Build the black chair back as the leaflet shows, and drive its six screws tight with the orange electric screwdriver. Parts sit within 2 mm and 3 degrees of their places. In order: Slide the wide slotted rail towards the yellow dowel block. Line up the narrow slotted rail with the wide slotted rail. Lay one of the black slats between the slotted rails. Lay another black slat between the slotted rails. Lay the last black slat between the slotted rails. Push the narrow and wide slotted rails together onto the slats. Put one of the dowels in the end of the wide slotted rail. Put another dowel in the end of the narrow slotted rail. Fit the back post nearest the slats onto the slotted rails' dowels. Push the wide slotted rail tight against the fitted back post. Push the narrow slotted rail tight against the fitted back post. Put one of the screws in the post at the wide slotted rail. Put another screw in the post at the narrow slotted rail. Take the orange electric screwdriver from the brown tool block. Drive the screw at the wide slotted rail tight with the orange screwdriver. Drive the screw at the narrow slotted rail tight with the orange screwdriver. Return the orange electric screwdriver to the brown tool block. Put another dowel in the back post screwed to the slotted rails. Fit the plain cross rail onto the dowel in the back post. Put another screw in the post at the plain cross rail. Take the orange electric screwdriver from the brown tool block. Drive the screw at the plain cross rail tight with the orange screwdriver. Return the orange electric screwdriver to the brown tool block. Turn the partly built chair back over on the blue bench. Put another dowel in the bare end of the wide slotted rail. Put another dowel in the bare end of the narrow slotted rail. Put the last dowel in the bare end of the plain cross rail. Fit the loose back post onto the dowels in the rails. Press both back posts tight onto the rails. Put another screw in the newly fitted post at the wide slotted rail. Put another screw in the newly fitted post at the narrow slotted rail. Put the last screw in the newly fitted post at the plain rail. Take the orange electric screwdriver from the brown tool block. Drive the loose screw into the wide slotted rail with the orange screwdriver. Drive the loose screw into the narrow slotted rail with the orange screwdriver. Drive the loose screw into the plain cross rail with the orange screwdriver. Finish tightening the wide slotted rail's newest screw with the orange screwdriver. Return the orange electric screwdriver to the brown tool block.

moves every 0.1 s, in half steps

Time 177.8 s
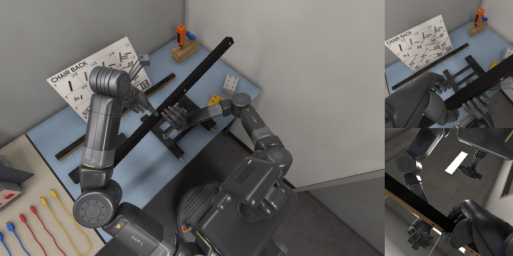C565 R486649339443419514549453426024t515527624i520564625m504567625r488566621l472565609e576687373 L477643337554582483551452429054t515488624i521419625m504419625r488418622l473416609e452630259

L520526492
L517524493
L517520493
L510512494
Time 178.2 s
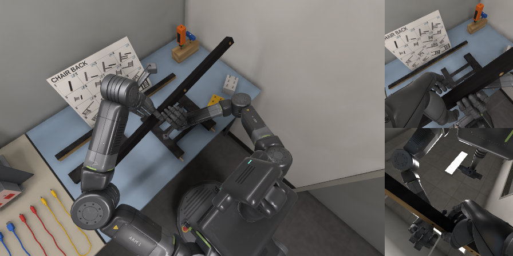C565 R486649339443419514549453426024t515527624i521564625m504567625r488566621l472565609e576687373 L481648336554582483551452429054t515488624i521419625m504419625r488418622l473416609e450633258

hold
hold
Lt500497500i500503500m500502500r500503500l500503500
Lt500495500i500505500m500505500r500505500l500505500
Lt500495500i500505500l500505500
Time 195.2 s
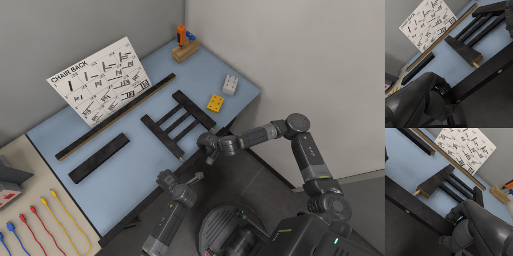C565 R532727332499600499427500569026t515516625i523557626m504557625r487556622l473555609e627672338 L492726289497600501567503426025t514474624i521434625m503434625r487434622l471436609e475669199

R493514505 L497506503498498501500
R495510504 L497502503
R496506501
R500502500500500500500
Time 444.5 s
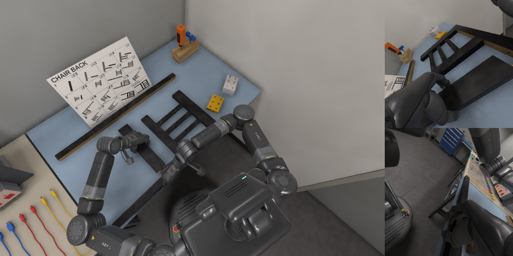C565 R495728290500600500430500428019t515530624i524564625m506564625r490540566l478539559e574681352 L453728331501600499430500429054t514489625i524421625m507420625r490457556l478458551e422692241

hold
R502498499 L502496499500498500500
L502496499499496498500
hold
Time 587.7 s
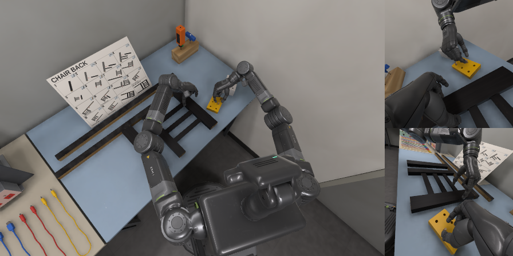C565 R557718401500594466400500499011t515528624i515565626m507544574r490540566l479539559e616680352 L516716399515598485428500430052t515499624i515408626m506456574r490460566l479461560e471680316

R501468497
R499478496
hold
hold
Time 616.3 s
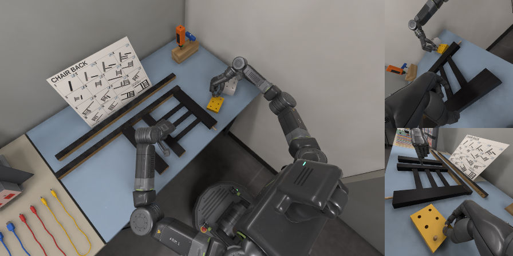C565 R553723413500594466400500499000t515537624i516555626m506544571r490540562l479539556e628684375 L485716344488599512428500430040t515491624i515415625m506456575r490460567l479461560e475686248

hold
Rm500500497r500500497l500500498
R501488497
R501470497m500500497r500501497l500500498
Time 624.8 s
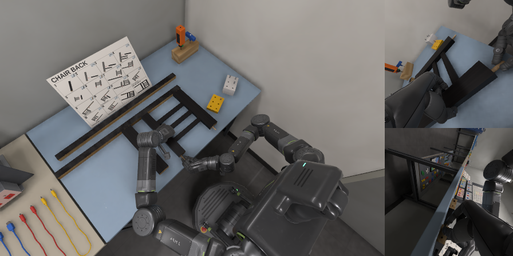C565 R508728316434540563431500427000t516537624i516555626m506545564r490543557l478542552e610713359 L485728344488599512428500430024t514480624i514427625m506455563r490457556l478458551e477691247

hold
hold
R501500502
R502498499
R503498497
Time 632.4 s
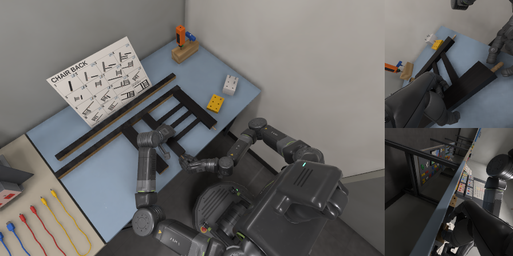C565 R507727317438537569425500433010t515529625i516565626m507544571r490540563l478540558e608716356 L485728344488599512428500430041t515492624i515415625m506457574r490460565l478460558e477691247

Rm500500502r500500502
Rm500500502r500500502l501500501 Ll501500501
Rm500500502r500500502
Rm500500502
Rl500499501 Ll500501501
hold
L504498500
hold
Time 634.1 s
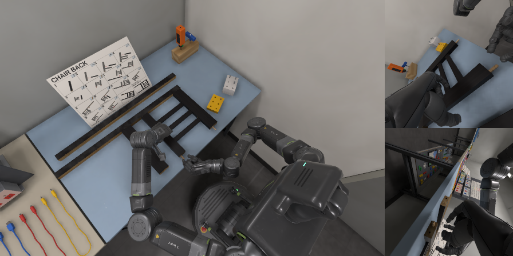C565 R512717314439539568425499434010t515529625i515565626m507543574r490540566l478539560e605714357 L479716338488598513428500430050t515498624i515409625m506456574r490460566l479461560e473686243

R504470552470508488500 L435496433
R503486561467508487500 L435500433
R504498563466506485500 L448500445e487494458
R504500565466506485500e541460533 L463500461
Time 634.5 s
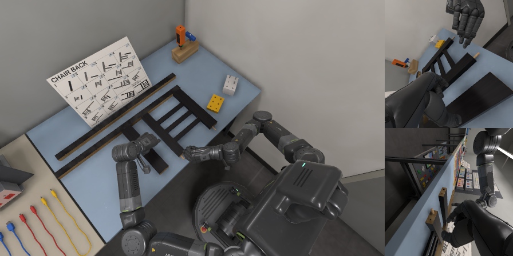C565 R512715326447560560421492439011t515528625i515565626m507543574r490540566l478539560e611707363 L466716325488598513428500430051t515498624i515408625m506456574r490460566l479461560e470686232

R505500567466508485500e542460531 L481498480
R508498568467508487500e541464527 L493498492
R511500567467508487500e541468522
R517498569467510487500
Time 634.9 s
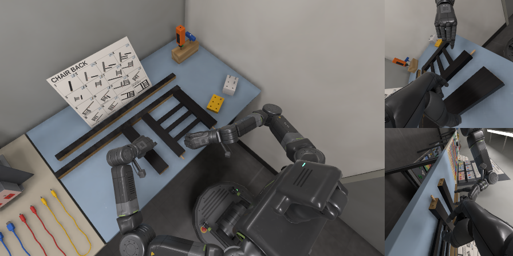C565 R514716339457578546417486446011t515528625i515565626m507543574r490540566l478539560e620700369 L463717322488599512428500430051t515498624i515408625m506456574r490460566l479461560e470686230

R522494573466512485500
R532496575468512485500
R540492579469512487500
R548490582469514487500
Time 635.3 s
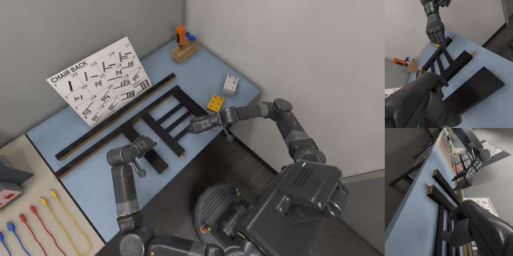C565 R521716354468590529411483457011t515528625i515565626m507543574r490540566l478539560e630693372 L463717323488599512428500430051t515498624i515408625m506456574r490460566l479461560e470685230

R556488586468514485500
R557488585470514484500
R559488584471516486500
R559490584471516486500
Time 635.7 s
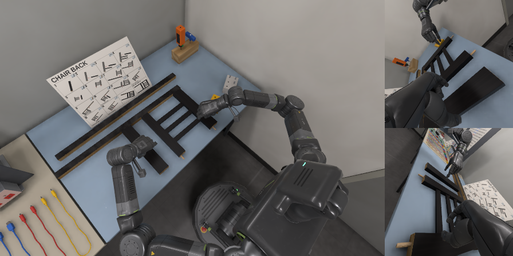C565 R533714372480597511406484471011t515528625i515565626m507543574r490540566l478539560e641687373 L463717323488599512428500430051t515498624i515408625m506456574r490460566l479461560e470685230

R560490586470514484500
R559488589470514484500
R558490587470516484500
R560490586470516484500
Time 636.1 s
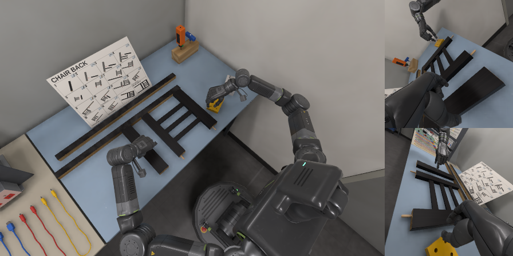C565 R547712390491599490402489485011t515528625i515565626m507543574r490540566l478539560e644684373 L463717323488599512428500430051t515498624i515408625m506456574r490460566l479461560e470685230

R559490582473514485500e488482507
R557490583473514485500e478480509
R549492569475512486500
R534494549483510490500
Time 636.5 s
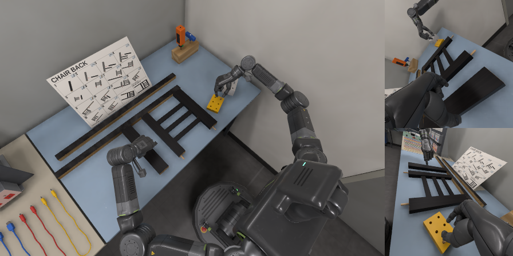C565 R559710406498595470400497496011t515528625i515565626m507543574r490540566l478539560e641680374 L463717323488599512428500430051t515498624i515408625m506456574r490460566l479461560e470685230

R519496527491506493500
R508496510
hold
hold
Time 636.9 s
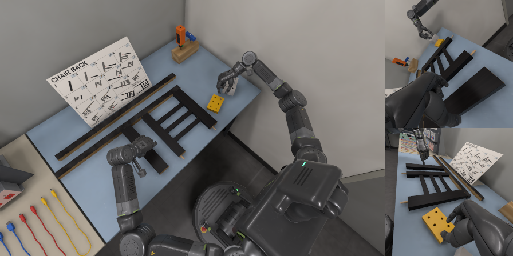C565 R561710410500594466400500499011t515528625i515565626m507543574r490540566l478539560e638680375 L463716323488599512428500430051t515498624i515408625m506456574r490460566l479461560e470685230

hold
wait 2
R499498496 L499498496
hold
hold
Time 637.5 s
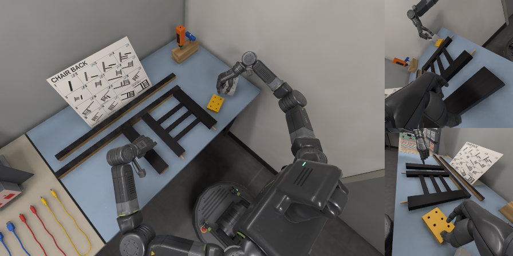C565 R561710409500594466400500499011t515528625i515565626m507543574r490540566l478539560e638680375 L463716323488599512428500430051t515498624i515408625m506456574r490460566l479461560e470685230

hold
R501518497
R502538495 L501498497
R502548495
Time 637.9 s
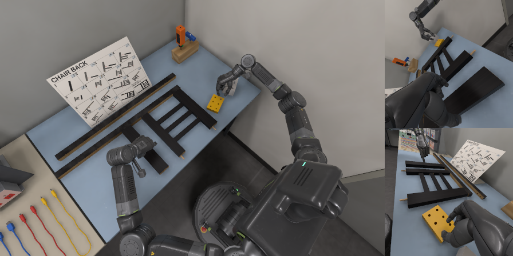C565 R561716409500594466400500499011t515528625i515565626m507543574r490540566l478539560e639681375 L463717323488599512428500430051t515498624i515408625m506456574r490460566l479461560e470685230

R503542497
R503534497
R501524497
R501512497
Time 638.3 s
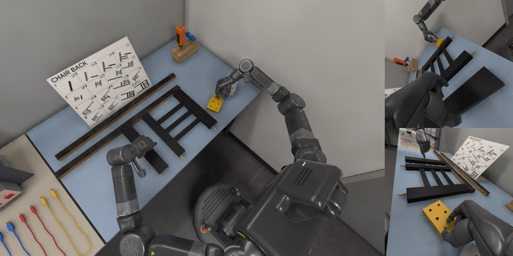C565 R562723409500594466400500499011t515528625i515565626m507543574r490540566l478539560e639684374 L463717323488599512428500430051t515498624i515408625m506456574r490460566l479461560e470685230

hold
R501498497
hold
Rt501503500i501495500
Rt500506500i501493500
Ri501492500
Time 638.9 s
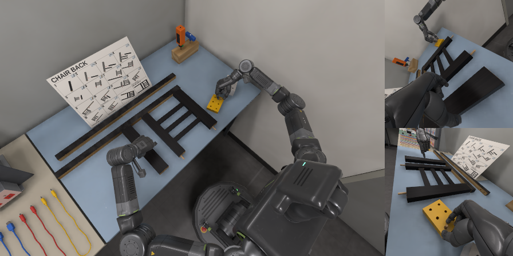C565 R562723409500594466400500499007t515531625i516561626m507543574r490540566l478539560e639685374 L463717323488599512428500430051t515498624i515408625m506456574r490460566l479461560e470685230

Rt500505500i501492500
Rt500505500i501493500
Rt500505500i501493499
Rt500502499
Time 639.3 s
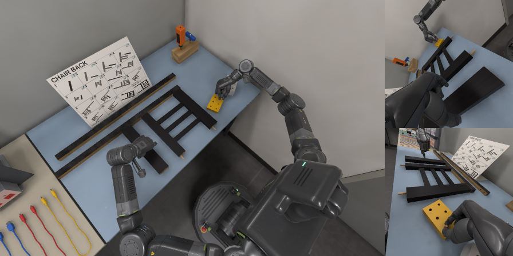C565 R562723409500594466400500499000t515535625i516555627m507543574r490540566l478539560e639685374 L463717323488599512428500430051t515498624i515408625m506456574r490460566l479461560e470685230

Rt501506497i501492497m500500499r500500499l500500499
Rt501510496i502489496m500500497r500500497l501500497
hold
Rm500500497r500500497l501501497
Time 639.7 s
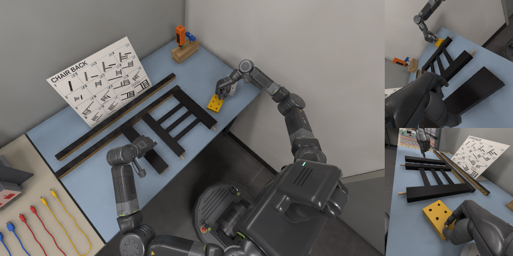C565 R562723409500594466400500499000t515535624i517553626m507544572r490540564l479539558e639685374 L463717323488599512428500430051t515498624i515408625m506456574r490460566l479461560e470685230

Rt501509498m500500497r500500497l501501497
Rm500500497
R499494498m500500497r500500497l500500498
R499478498m500500497r500500497l500500498
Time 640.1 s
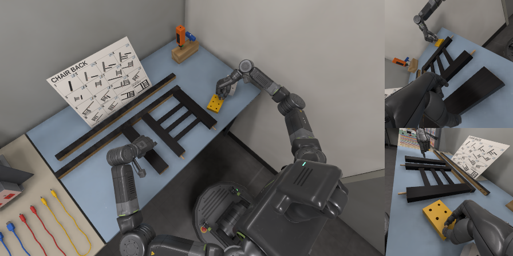C565 R562723409500594466400500499000t515535624i517553626m507544568r490540561l479540555e639685374 L463717323488599512428500430051t515498624i515408625m506456574r490460566l479461560e470685230

R499456496
R495434487503498501500t502509497m500500497r500501497l500501498
R487426473505494502500
R469446443512486504500e505482502
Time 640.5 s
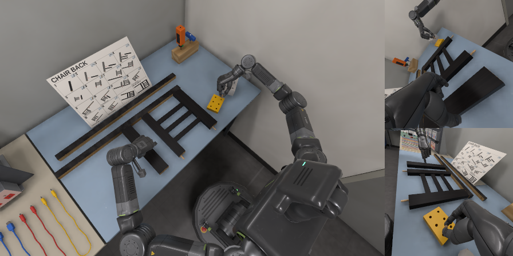C565 R560712407500595467400499497000t515535624i517553626m507544565r490541557l479541552e640681374 L463716323488599512428500430051t515498624i515408625m506456574r490460566l479461560e470685230

R453472413517478506500i501491497m500501498r500501499l500501499
R445488399520474507500
R443492396520474507500
R442490396520474507500r499501499
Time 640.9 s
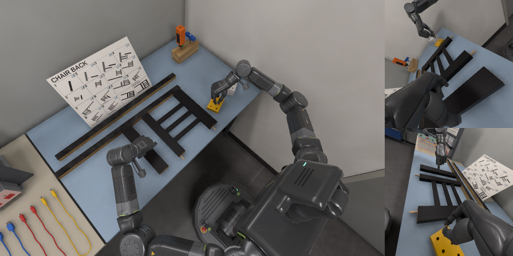C565 R549708389501598481402497480000t515535624i517554626m507545563r490542556l478542551e640681374 L463717323488599512428500430051t515498624i515408625m506456574r490460566l479461560e470685230

R444490397520474507500
R444490397520472507500e463502504
R444492397521474509500
R445492399520474507500
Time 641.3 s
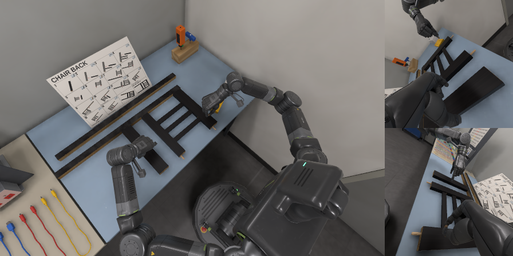C565 R537707368498600496408497461000t515535624i517554626m507545563r490542556l478542551e632682375 L463717323488599512428500430051t515498624i515408625m506456574r490460566l479461560e470685230

R447492398520474507500
R447492400520474507500
R447492398521474509500
R447492400521474509500
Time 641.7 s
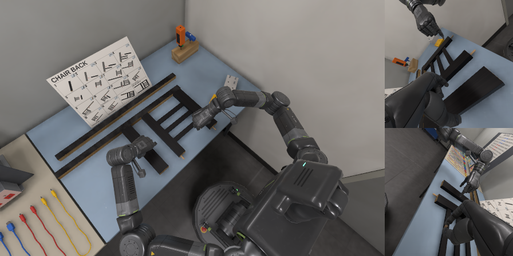C565 R525705348493599511417500444000t515535624i517554626m507545563r490542556l478542551e618683375 L463717322488599512428500430051t515498624i515408625m506456574r490460566l479461560e470685230

R447492398520474507500e413490487
R447492400522474506500
R447492398523474508500
R447494400521474509500
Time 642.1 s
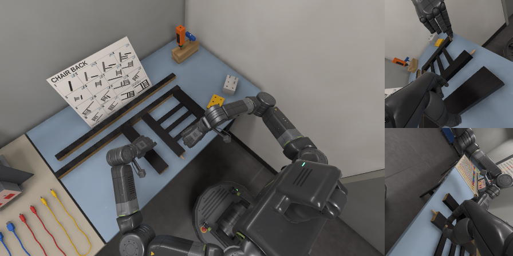C565 R512704327485596525430507429000t515535624i517554626m507545563r490542556l478542551e598681371 L463717322488599512428500430051t515498624i515408625m506456574r490460566l479461560e470685230

R450496401521474509500
R455502408523480515500
R461512419524486523500
R472520434523492530500
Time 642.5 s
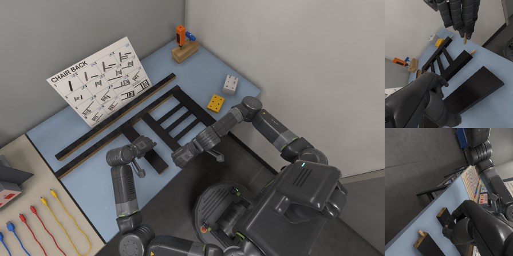C565 R501705309471588537440513421000t515535624i517554626m507545563r490542556l478542551e582679363 L463717322488599512428500430051t515498624i515408625m506456574r490460566l479461560e470685230

R478524444521498532500
R484526455521502532500
R488528459520502533500
R490530463520504533500
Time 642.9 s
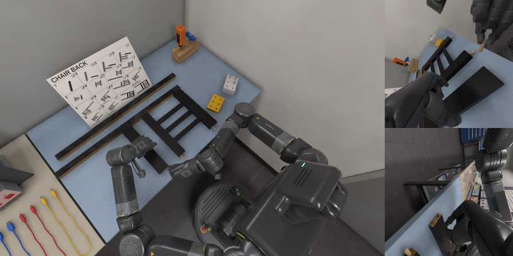C565 R496710299453572550437512423000t515536624i517554626m507545563r490542556l478542551e576685357 L463717322488599512428500430051t515498624i515408625m506456574r490460566l479461560e470685230

R491530467518506534500
R490530470518506536500
R491530471518506536500
R489532472518506534500
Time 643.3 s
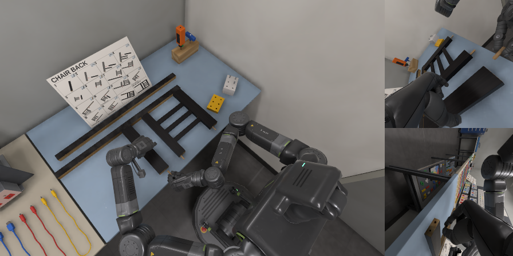C565 R493716294441554560432506427000t515536624i517554626m507545563r490542556l478542551e573695350 L463717322488599512428500430051t515498624i515408625m506456574r490460566l479461560e470685230

R488534475517504532500e492540464
R488538485514502525500e497530475
R488540496510502515500
R490536506
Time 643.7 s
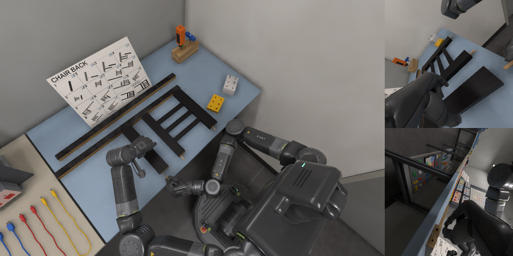C565 R489724290434534567429501430000t515536624i517554626m507545563r490542556l478542551e573702345 L463717322488599512428500430051t515498624i515408625m506456574r490460566l479461560e470686230

R491528510
R495516509
hold
hold
